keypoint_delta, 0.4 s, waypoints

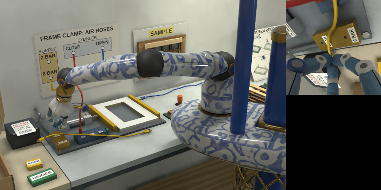R -352 678 1337, -29 90 31, -43 17 -89, 1, tips 0 -11 146, 5 3 146, -9 4 146. Base. Camera 1587, -1 38 92, 100 2 0

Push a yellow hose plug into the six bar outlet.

R499499507513505506470495482t500490501i513507501m490506501
